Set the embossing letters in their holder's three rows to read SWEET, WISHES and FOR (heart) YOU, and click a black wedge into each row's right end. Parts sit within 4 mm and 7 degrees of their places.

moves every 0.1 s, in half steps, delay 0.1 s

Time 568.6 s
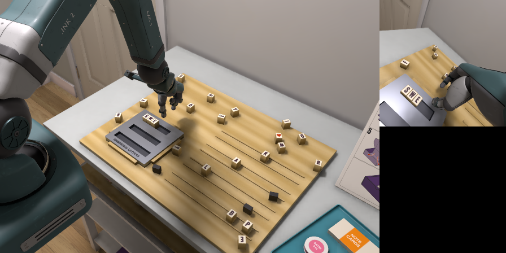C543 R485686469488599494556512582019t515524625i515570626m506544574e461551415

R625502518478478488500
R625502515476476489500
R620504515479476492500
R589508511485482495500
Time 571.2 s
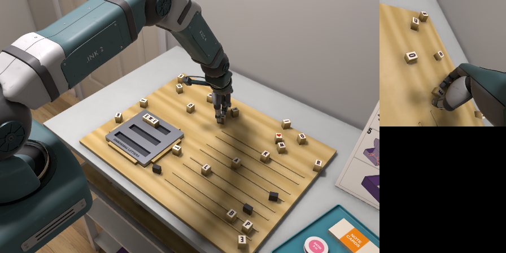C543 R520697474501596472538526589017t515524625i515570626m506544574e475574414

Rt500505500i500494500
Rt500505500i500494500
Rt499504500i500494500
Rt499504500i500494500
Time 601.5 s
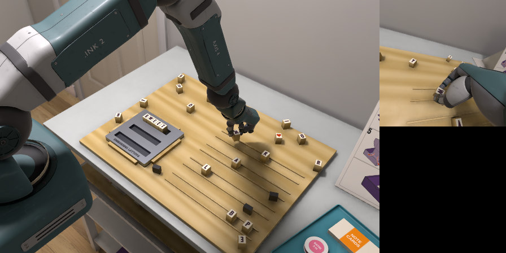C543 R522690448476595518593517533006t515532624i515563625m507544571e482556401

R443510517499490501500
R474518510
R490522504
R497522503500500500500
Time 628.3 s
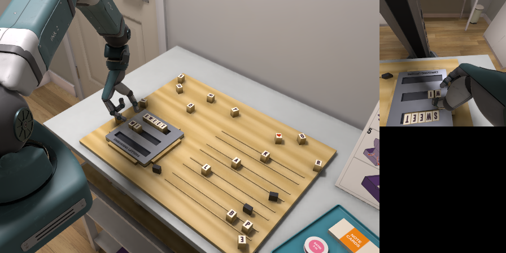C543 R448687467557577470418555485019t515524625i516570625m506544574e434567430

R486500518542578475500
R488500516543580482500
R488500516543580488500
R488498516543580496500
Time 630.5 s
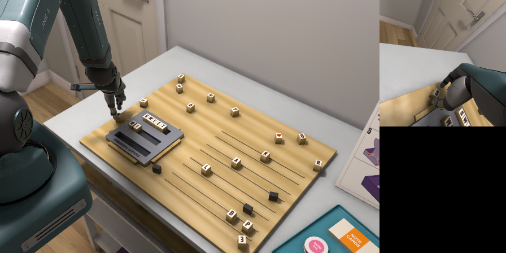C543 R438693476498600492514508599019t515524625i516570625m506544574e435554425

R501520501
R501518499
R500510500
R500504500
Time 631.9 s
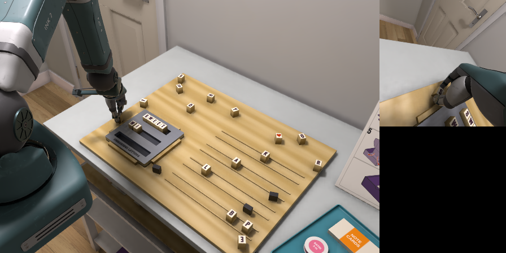C543 R438697476499600492514508599009t515530625i515565626m506544574e435558426

Rt500504499i501496499m500500498
R500498500m500500497
R500484500t500506499i501494499
R501468499m500500497
R503454497499502501500i500495499m500500497
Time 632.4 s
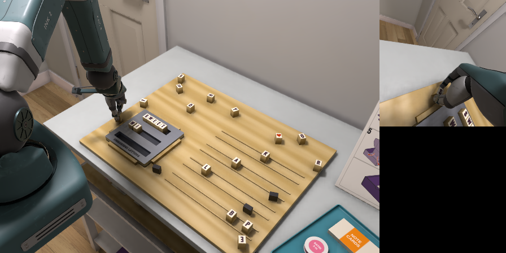C543 R438693476499600492514508599008t515531625i516564626m506544571e435555425

R507450493499506501500
R518458487498512504500
R528472477497520508500
R553484457495538515500
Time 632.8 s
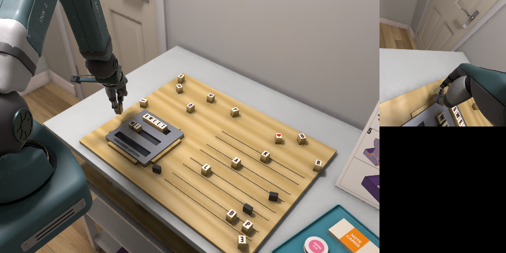C543 R441685473494599491522510597008t515531625i515564626m506544569e437546421

R578492440496554520500
R587498432495560521500
R579502436496556520500
R554510456497538514500
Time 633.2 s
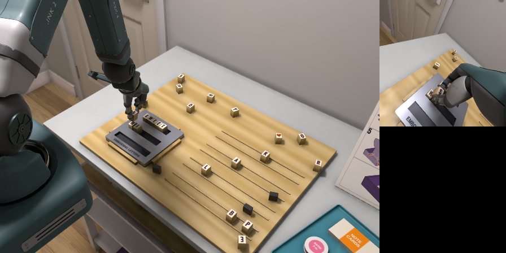C543 R456684460476597494557519580008t515531625i515564626m506544569e448543416

R529516476498520507500
R515524489499508501500
R507526496
R504524499
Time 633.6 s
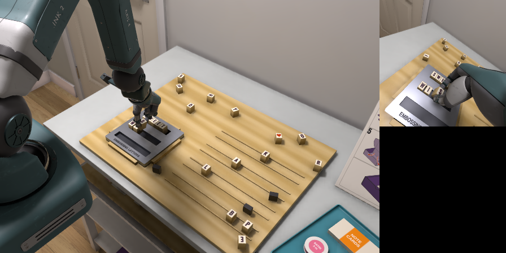C543 R460688457472596496564522574008t515531625i515564626m506544569e451547417

R501518499
R501510499
hold
hold
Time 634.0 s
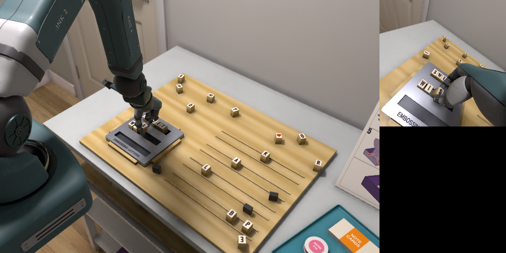C543 R460691457472596496564522574008t515531625i515564626m506544569e452549418

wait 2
R497502503501502501500
R494506505501504501500
R497508506
R500510506503500500500
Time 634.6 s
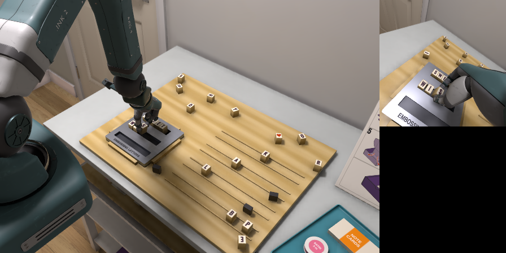C543 R460692458472596497565522573008t515531625i515564626m506544569e452550418

R499512499512500495500
R496512493520500492500
R495512494522502494500
R492510500516502496500
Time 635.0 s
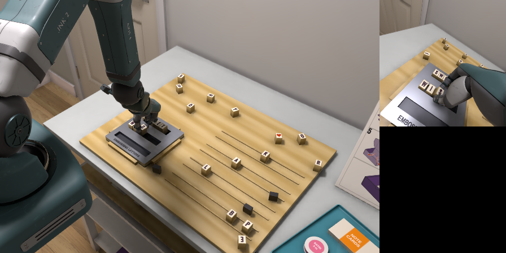C543 R459694457475597506566512575009t515530625i515563626m506544569e452554420

R490506504509500498500
R490504507504500499500
R493504504501500501500
R497502503
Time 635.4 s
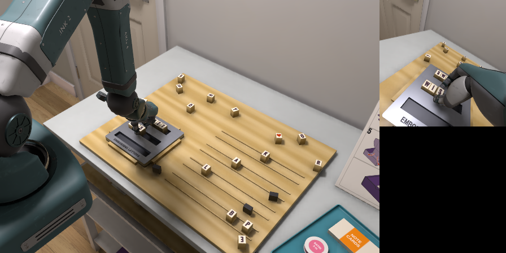C543 R457695459476596512566507575008t515531625i515564626m506544569e451556422

hold
Rt502505498
Rt501504499i500497499
Rt500501500i500499500
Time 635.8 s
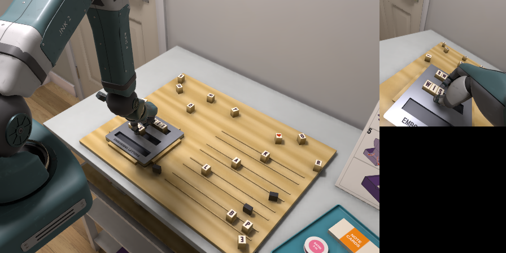C543 R457696459476596512566507575009t515531625i515564626m506544569e451556422

Rt500499500i500501500
Rt500497500i500503500
Rt500495500i500505500
Rt500492500i500507500m500500502
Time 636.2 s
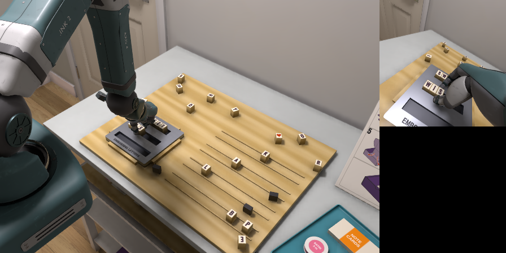C543 R457696459476596512566507575013t515528625i515567626m506544569e451556422

Rt500495500i500504500
Ri500501500m500500502
Rt501501500m500500502
Rm500500502
R500496500m500500502
R500478500m500500502
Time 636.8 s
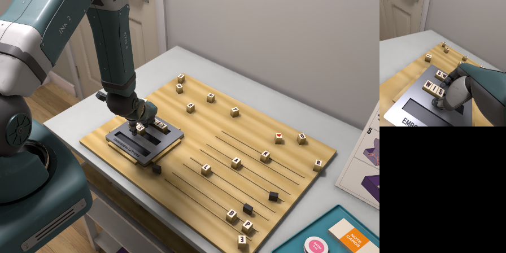C543 R457695459476596512566507575019t515524625i515570626m506544572e451556421

R500462500m500500502
R504462502
R512470508499500499500
R529478523494498497500
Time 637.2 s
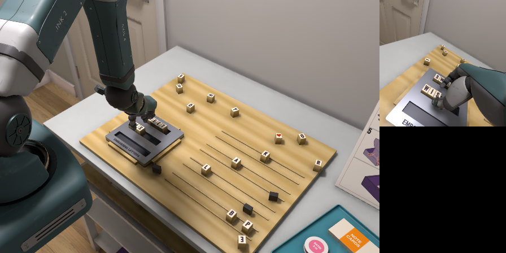C543 R458688459476596512566507575018t515524625i515570626m506544574e451549418

R547486536492498497500
R570494555487496495500
R593500572485494495500
R603502580485494495500
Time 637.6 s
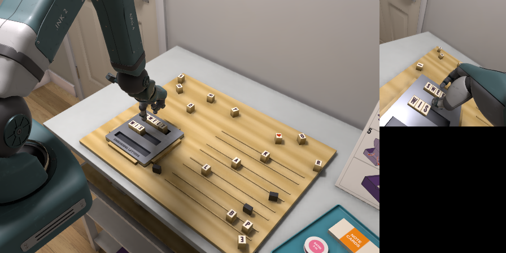C543 R470686469478598504564511576018t515524625i515570626m506544574e455550417

R604500578485492495500
R606500577485490495500
R606500577485488495500
R603502577486488497500
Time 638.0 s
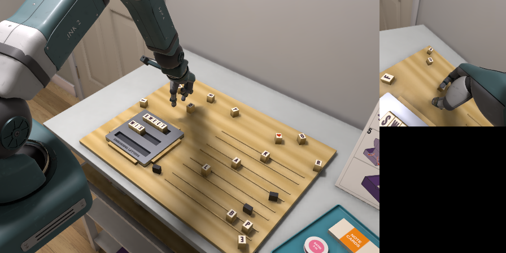C543 R492687485482598491560519578018t515524625i515570626m506544574e463562419

R599502575487488498500
R577506557490492498500
R549510536496494498500
R525510518499496499500
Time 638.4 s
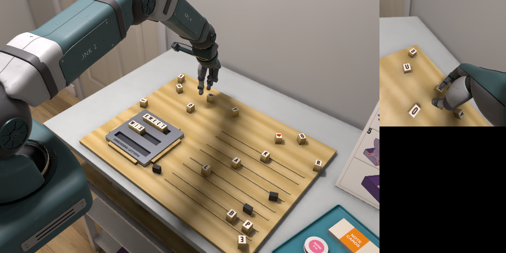C543 R510688499483597480554526580018t515524625i515570626m506544574e468583421

R510510508
R503512503
R500516500
R500510500
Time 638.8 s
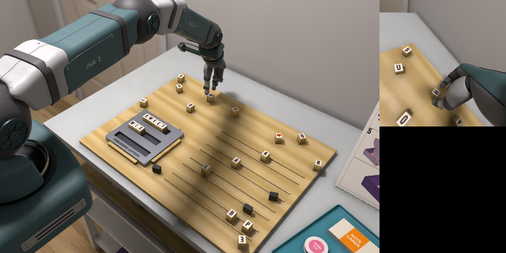C543 R512691500484596479553526581018t515524625i515570626m506544574e469588421

hold
hold
hold
hold
R501510501
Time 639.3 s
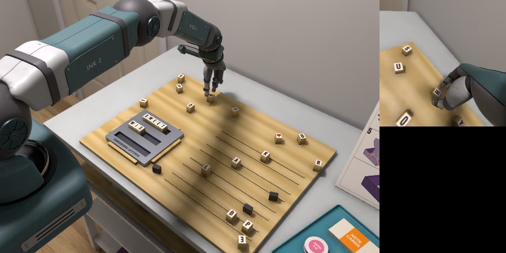C543 R512692500484597479553526581018t515524625i515570626m506544574e469589421

R504518502
R504524502
R501522501
R500518500
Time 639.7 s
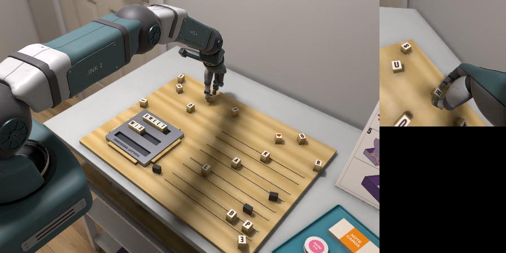C543 R513696500484597479553526581018t515524625i515570626m506544574e469594420

R500510500
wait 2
R500500500
hold
Rt500507500i500493500
hold
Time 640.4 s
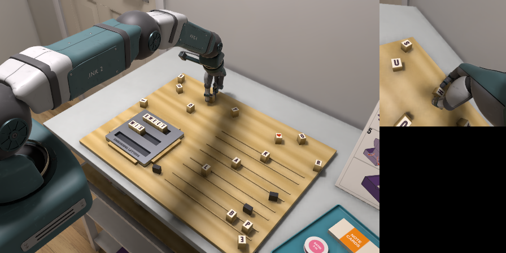C543 R513698501484597479553526581018t515524625i515570626m506544574e469596420

Rt500507499i500493499
Rt500506499i501493499
Rt500505500i501494500
Rt500501499i500498499
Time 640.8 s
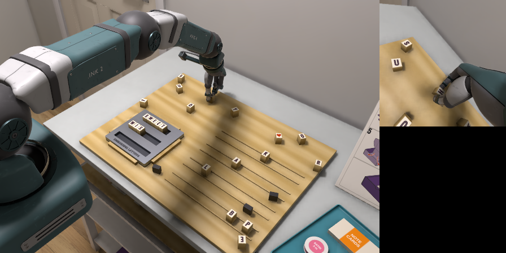C543 R513698501484597479553526581007t515531624i516562626m506544574e469596420

R500498500t500503499i500497499m500500498
R500484500m500500497
R500468500t500507499i501494499
R497452497501504501500m500500497
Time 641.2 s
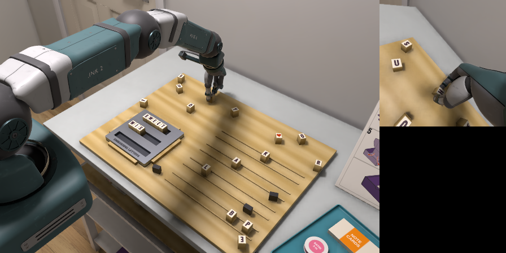C543 R513695501484597479553526581007t515531624i515562625m506544572e469592420

R495444494500506503500
R488454487500514506500
R477472475501524510500
R460486453505544517500
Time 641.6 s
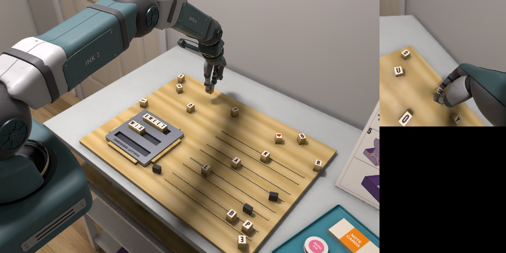C543 R511685498480596482559527576006t515532625i516562626m506544570e468578420

R442494434506564524500t501505499m500500498
R430496420504576529500
R423498416503580530500
R419500411503582530500
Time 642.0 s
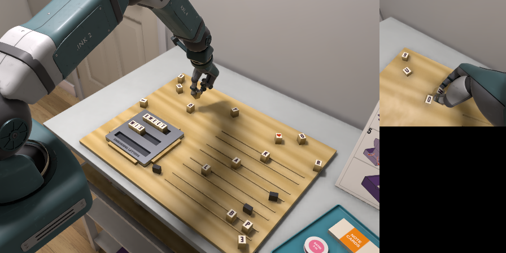C543 R497684485458591501582537543006t515532625i516562626m507544568e465559416

R416502409502584528500
R412502407500584527500
R411502408499582525500
R412502413499576523500
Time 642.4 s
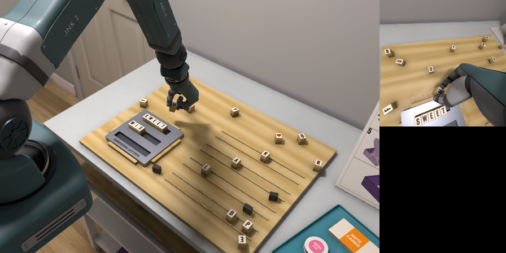C543 R478683466451581533583554490006t515532625i516562626m507544568e459546413

R421506423498568518500
R447514448498546513500
R471522475498524507500
R489528491
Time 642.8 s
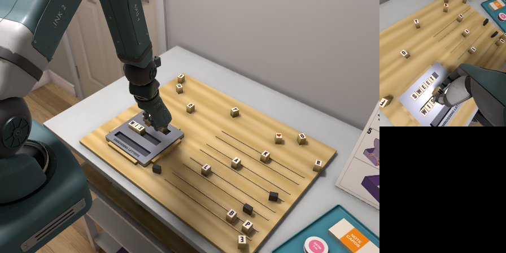C543 R465685453460575552565563458006t515532625i516562626m507544568e454544413

R494530497497502503500
R499526501
R500520500
R501510499
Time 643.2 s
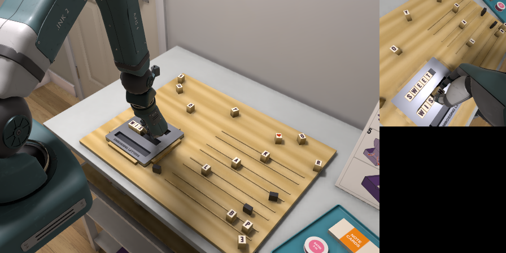C543 R464691453461576552563563456006t515532625i516562626m507544568e455548416

hold
R500500500
hold
hold
hold
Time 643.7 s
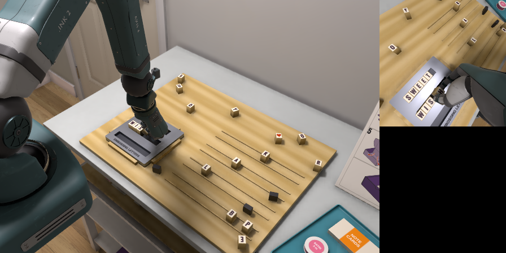C543 R464692453461576552563563456006t515532625i516562626m507544568e455549416

R499502501
R494506503503502500500
R492510500
R493512498499502501500
R499512501488500505500
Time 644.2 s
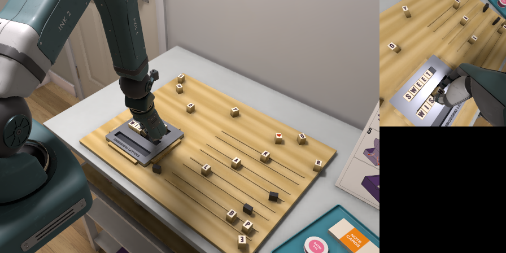C543 R462694453461575553563564455006t515532625i516562626m507544568e454550417

R503510506480500508500
R507510505481500509500
R508508500486500505500
R506504497493500504500
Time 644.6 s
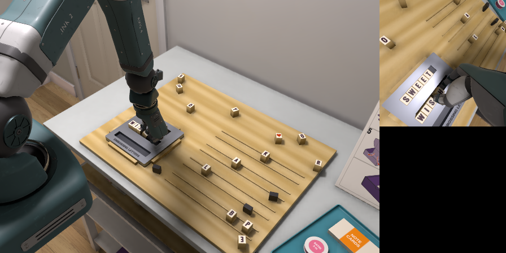C543 R463696453457579543559561448007t515531625i516561626m507544568e455553418

hold
hold
hold
R497502503t501503499i500498499
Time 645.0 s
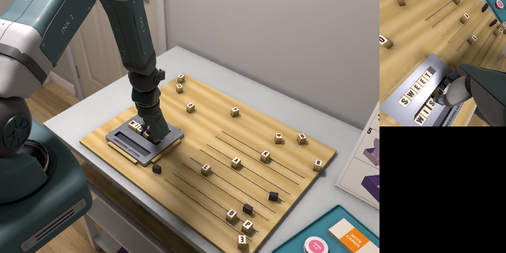C543 R464696453456579542559561447007t515531625i516561626m507544568e456553418

R496500504t499500500i500500501
R494498505500498500500t500498500i500502500
R496496504t500496500i500504500
R496494504t501490500i500509499m500500502
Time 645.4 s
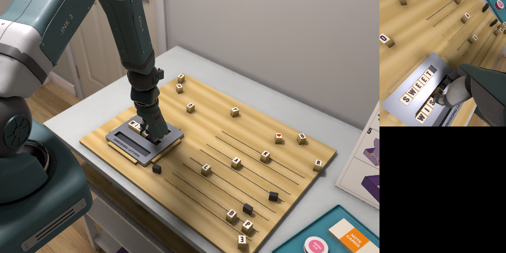C543 R463695454456580542559561447009t515529625i516563626m507544568e455553418

R496494504t500492499m500499503
R499490501t500496499i499505499m500499504
R501482499i499501500m500499503
R503472497t500501500m500500503
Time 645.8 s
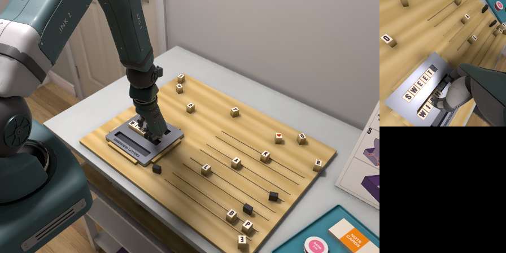C543 R462693454456579542560561447019t515523624i515570625m507543572e454550418

R503468497500498500500t500501500
R504472496499492501500i500499500
R510482488497484500500m500501501
R527488470496460501500
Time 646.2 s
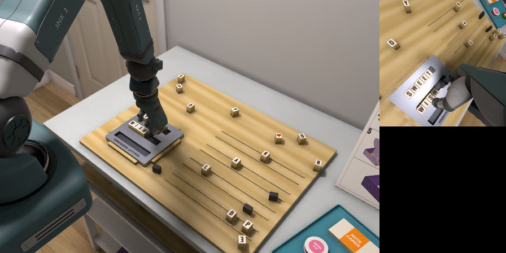C543 R463687453454580539563560451019t515523624i515570626m507543573e454546415

R543492450493434504500
R555496436493416507500
R558500430494408508500
R557504429495404513500
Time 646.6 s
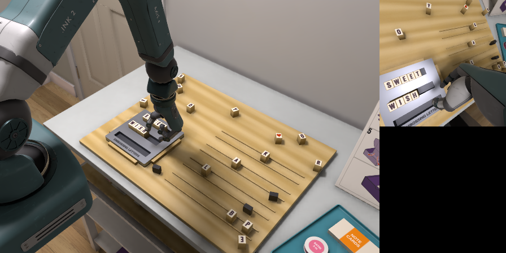C543 R474686439438578503578562489019t515523624i515570626m507544574e465545409

R554504432497404514500
R553502433498404515500
R548502434502404517500
R547502433503402519500
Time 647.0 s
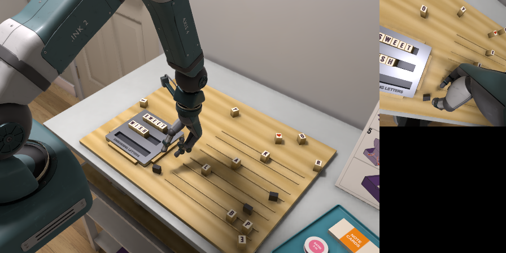C543 R485686422444571458559570539019t515523624i515570626m507544574e475548403

R544502433505404520500
R544500433508406520500
R543500431509406522500
R543500428513404523500
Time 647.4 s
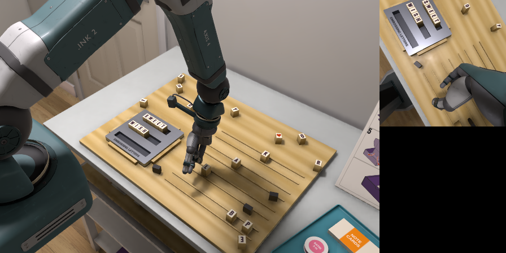C543 R496687406474568432508572569019t515523624i515570626m507544574e483551397

R544500427514406525500
R544500427517408525500
R544498424520408525500
R547498421524410527500
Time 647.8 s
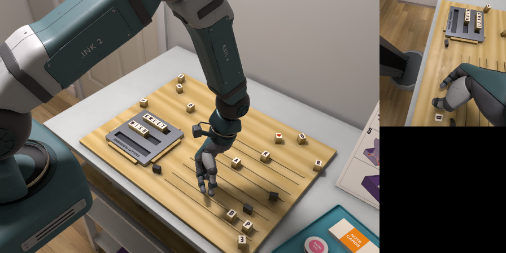C543 R508687389509576435448559562019t515523624i515570626m507544574e490551387

R550498419527410527500
R552498415533412527500
R550498419534416526500
R542504437530432521500
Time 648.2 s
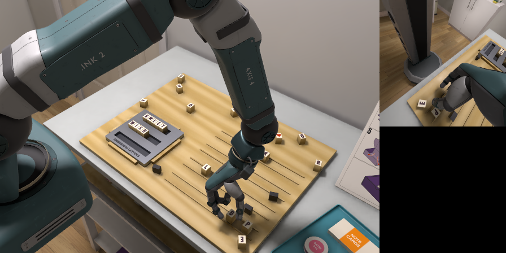C543 R520687370525591467409534525019t515523624i515570626m507544574e497551372

R530510456523452514500
R516512479514474506500
R506514497504490502500
R500516506
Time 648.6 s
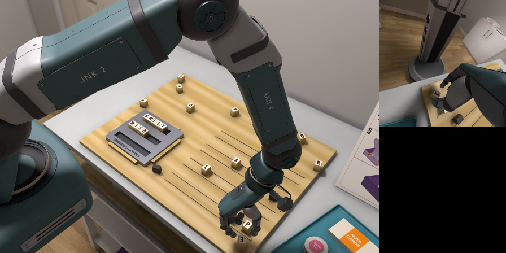C543 R525690364524596484404526507019t515523624i515570626m507544574e500554365

R500516506
R500512503
hold
hold
